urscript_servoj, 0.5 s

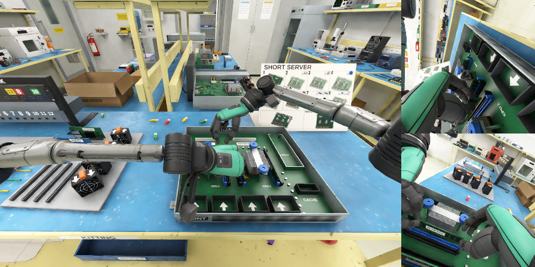R joints 96 29 -91 58 138 -77 -62, 565 -75 86, -26 17 -95, 5 99 16, 15, tips 15 32 124, 24 62 125, 6 62 126, -10 40 66, -22 40 59. L joints 94 36 -95 122 48 -44 0, 445 -75 69, 56 -7 -83, 4 100 -6, 0, tips 15 -40 124, 24 -54 125, 6 -54 125, -10 -42 56, -22 -42 51. Torso joints 219. Base. Camera 160 0 431, 79 0 -62, 0 -100 0
servoj([1.6783, 0.5145, -1.5946, 1.0041, 2.4046, -1.3444, -1.0877]) # right
rq_move(215) # right
set_thumb([0.015, 0.032, 0.124]) # right
set_index([0.024, 0.062, 0.125]) # right
set_middle([0.006, 0.062, 0.126]) # right
set_ring([-0.010, 0.040, 0.066]) # right
set_little([-0.022, 0.040, 0.059]) # right
servoj([1.6373, 0.6242, -1.6508, 2.1377, 0.8438, -0.7661, -0.0004]) # left
rq_move(255) # left
set_thumb([0.015, -0.040, 0.124]) # left
set_index([0.024, -0.054, 0.125]) # left
set_middle([0.006, -0.054, 0.125]) # left
set_ring([-0.010, -0.042, 0.056]) # left
set_little([-0.022, -0.042, 0.051]) # left
set_torso([0.219])
set_base([0.000, 0.000, 0.0000])

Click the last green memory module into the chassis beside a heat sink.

servoj([1.6548, 0.5656, -1.5987, 1.1053, 2.3809, -1.2924, -1.0678]) # right
set_thumb([0.015, 0.031, 0.124]) # right
set_index([0.024, 0.061, 0.125]) # right
set_middle([0.006, 0.061, 0.126]) # right
set_ring([-0.010, 0.040, 0.065]) # right
servoj([1.6174, 0.6410, -1.6516, 2.1505, 0.7996, -0.7475, 0.0099]) # left
rq_move(254) # left
set_thumb([0.018, -0.062, 0.113]) # left
set_index([0.021, -0.042, 0.120]) # left
set_middle([0.005, -0.043, 0.119]) # left
set_ring([-0.010, -0.042, 0.057]) # left
set_little([-0.021, -0.041, 0.051]) # left
set_base([0.000, 0.000, 0.0001])
